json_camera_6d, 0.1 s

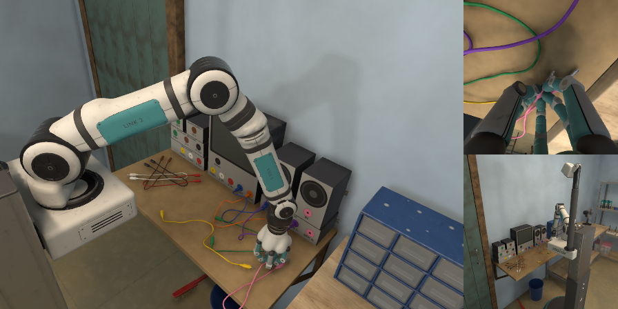R 126 346 990, -7 83 55, 35 54 -77, 7, tips 0 -10 146, 18 -6 144, 5 8 146, -8 12 145, -15 -5 145. Base. Camera 853, 7 -83 -55
{"arm": {"position": [0.126, 0.346, 0.990], "rotation": [0.934, -0.139, 0.330, 0.350, 0.540, -0.765], "gripper": 0.007, "thumb": [0.000, -0.010, 0.146], "index": [0.018, -0.006, 0.144], "middle": [0.005, 0.008, 0.146], "ring": [-0.008, 0.012, 0.145], "little": [-0.015, -0.005, 0.145]}, "base": [0.000, 0.000, 0.000]}

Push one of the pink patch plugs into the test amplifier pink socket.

{"arm": {"position": [0.126, 0.347, 0.990], "rotation": [0.934, -0.136, 0.330, 0.350, 0.538, -0.767], "gripper": 0.010, "thumb": [0.000, 0.008, 0.133], "index": [-0.005, 0.002, 0.128], "middle": [-0.010, -0.015, 0.125], "ring": [0.008, -0.010, 0.126], "little": [0.010, 0.004, 0.127]}, "base": [0.000, 0.000, 0.000]}
